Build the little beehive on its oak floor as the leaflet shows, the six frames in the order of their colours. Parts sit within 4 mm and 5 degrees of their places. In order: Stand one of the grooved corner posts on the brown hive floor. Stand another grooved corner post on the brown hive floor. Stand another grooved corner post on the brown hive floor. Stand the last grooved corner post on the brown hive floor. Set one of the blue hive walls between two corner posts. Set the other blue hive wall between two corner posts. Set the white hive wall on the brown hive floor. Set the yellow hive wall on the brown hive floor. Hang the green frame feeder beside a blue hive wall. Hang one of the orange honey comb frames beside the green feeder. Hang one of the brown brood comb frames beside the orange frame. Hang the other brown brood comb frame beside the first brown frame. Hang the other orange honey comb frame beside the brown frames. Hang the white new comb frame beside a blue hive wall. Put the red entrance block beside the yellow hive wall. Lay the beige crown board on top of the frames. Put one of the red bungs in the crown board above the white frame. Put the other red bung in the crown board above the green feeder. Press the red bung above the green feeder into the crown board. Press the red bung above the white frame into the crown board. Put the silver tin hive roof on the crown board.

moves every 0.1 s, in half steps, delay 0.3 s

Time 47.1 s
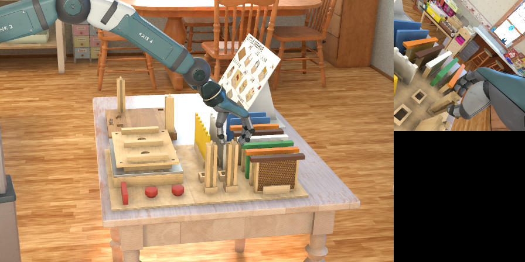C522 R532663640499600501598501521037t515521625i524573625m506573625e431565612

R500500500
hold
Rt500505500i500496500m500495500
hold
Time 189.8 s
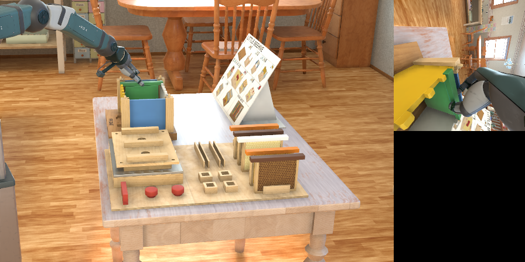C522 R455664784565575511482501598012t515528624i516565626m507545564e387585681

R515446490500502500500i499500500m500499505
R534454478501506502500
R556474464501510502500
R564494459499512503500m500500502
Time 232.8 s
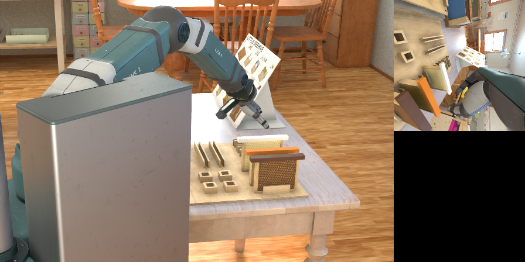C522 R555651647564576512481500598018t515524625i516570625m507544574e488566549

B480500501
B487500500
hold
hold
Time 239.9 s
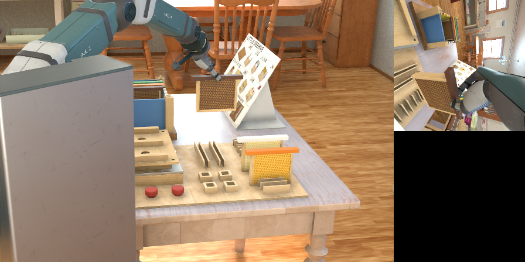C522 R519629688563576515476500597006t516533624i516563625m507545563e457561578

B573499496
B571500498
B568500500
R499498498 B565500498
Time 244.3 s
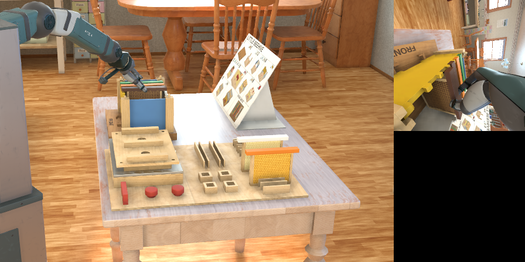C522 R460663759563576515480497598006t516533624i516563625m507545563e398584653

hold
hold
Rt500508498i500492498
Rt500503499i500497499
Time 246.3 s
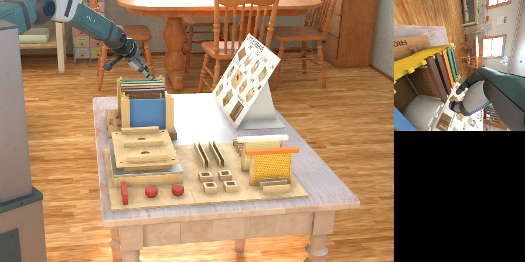C522 R467650753564576512484498599011t516529624i515566625m507543571e400573649

R516500485500502500500
R503500498
hold
R502500499500500500500
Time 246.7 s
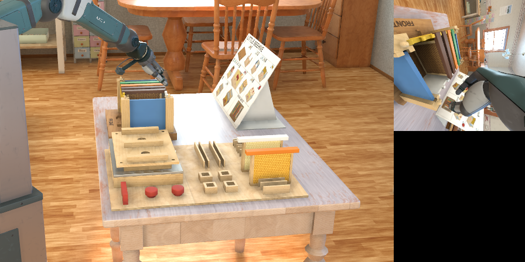C522 R479651742565576506490500600011t515529624i515565625m506543573e405571645

hold
R498500501 B499500499
B494500500
B485500501
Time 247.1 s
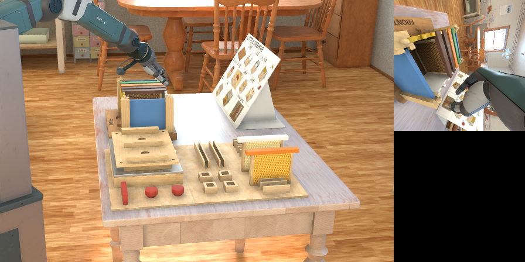C522 R480651742565576506490500600011t515529624i515565625m506544574e405571645

B476500502
B469500503
B462500504
B455500505
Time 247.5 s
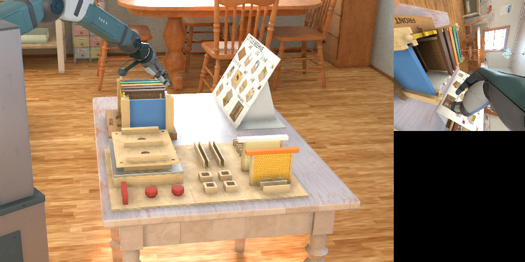C522 R482651739565576506490500600011t515529624i515565625m506544574e407571643

B449500505
B443500506
B438499506
B434499507
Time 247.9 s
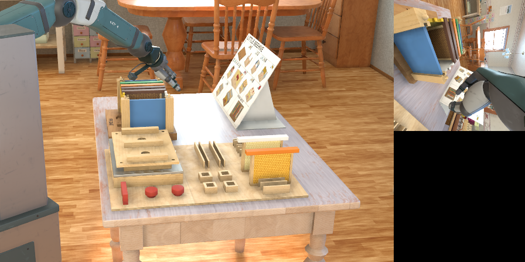C522 R492651727565576507489500599011t515529624i515565625m506544574e417571632

B431500505
B428500504
B427500507
B427499508
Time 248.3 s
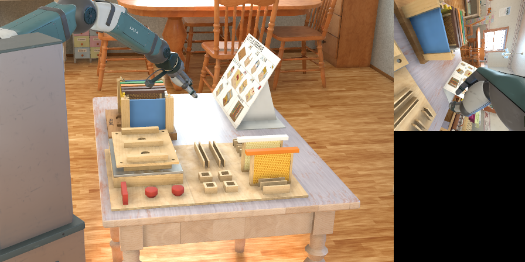C522 R506651710565576508487500599011t515529624i515565625m506544574e432571614

B427499507
B428499506
B431500505
B434500505
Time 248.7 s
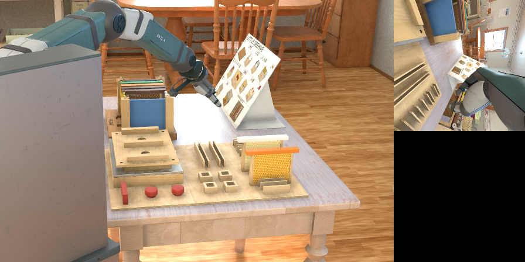C522 R524651689565576509485500599011t515529624i515565625m506544574e452571592

B437500505
B442500506
B447500505
B453500505
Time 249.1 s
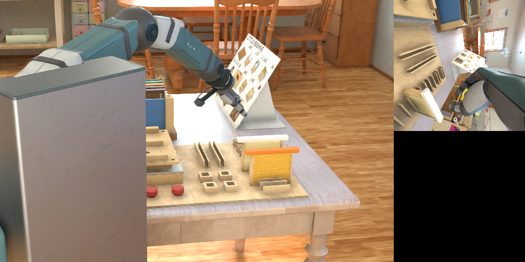C522 R542651670564576510484500599011t515529624i515565625m506544574e472571571

B460500504
B468500503
B475500502
B483500502
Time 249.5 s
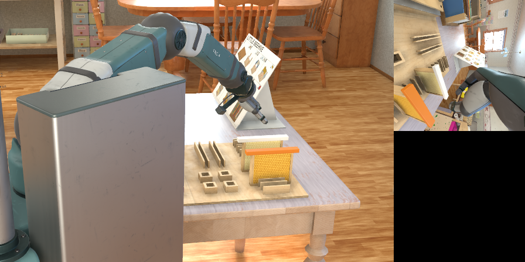C522 R555651656564576511483500598011t515529624i515565625m506544574e487571555

B491500501
hold
hold
hold
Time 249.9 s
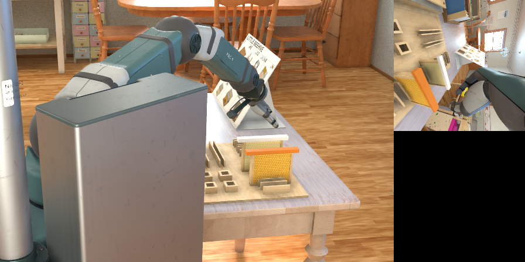C522 R560651650564576512482500598011t515529624i515565625m506544574e494571548

hold
R502538499t500495500i500504500
R502576499
R502590499
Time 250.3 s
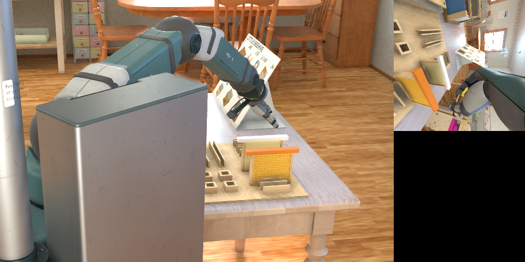C522 R560651650564576512482500598011t515529624i515565625m506544574e495571547

R502574499
R501558497
R500542500
R500524500
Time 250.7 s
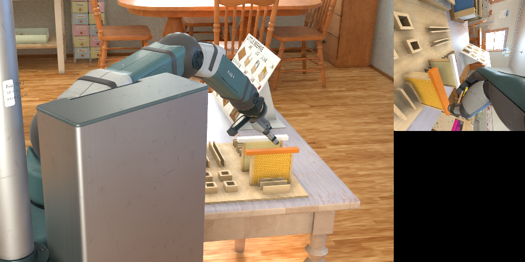C522 R561665650564576511482500598017t515524625i516569626m506544574e496579549

R498508501
hold
R497500499
hold
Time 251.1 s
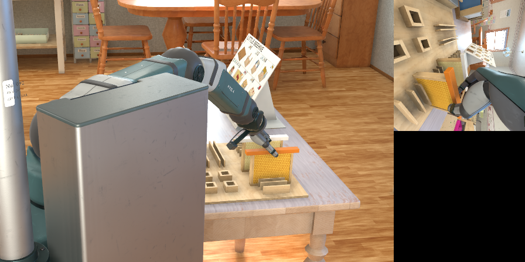C522 R561673650564576511482500598018t515524624i516569626m506544574e496587550

hold
hold
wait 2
R500498500
hold
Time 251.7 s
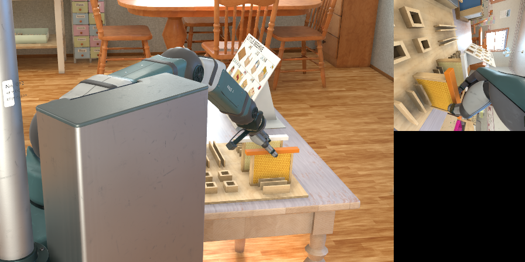C522 R561673650564576512482500598018t515524624i516569626m506544574e496587550

hold
R502500499
hold
Rt500506500i500495500
hold
Rt500506500i500495500
Rt500505500i500494500
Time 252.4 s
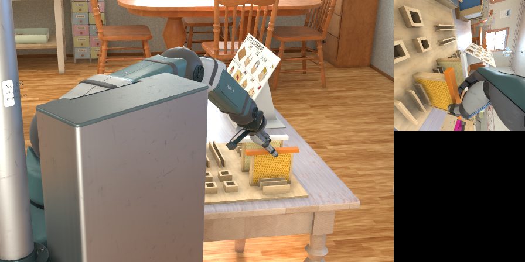C522 R561673650564576512482500598018t515524624i516569626m506544574e496587550

Rt500504500i500494500
Rt500502500i500498500
Rt500504498i500495498m500500499
Rt500509497i501491497m500500497
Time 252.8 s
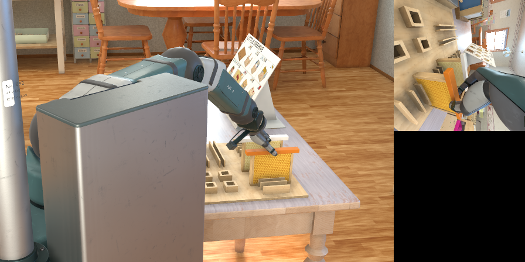C522 R561673650564576512482500598008t515530625i516563626m506544574e496587550

Rt501512496i502488496
Rm500500497
Rt501512497m500500497
Rm500500497
R500486500m500500497
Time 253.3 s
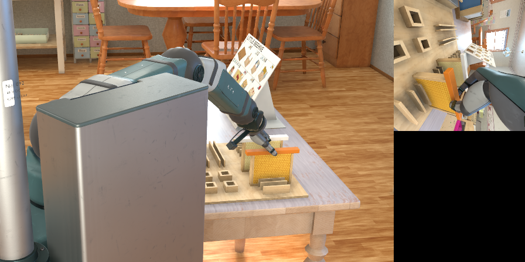C522 R561673650564576512482500598006t515531624i516561625m506544572e496587550

R500464500
R500438500m500500497
R499418498
R499402498
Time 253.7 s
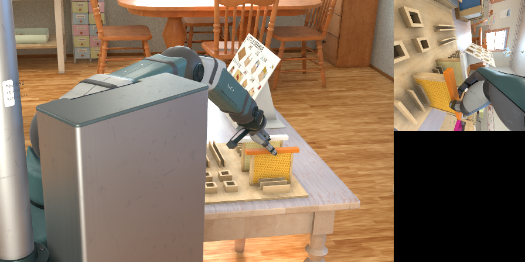C522 R561671650564576511482500598006t516532624i516562625m506544568e496586549

R499392498m500500497
R499388498
R502386499
R492400510498498501500
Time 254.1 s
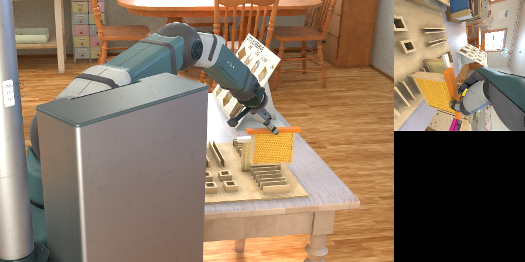C522 R561654650564576512482500598006t516532624i516562625m506544566e495574548

R474428526498496501500
R469462529500494500500
R481484519
hold
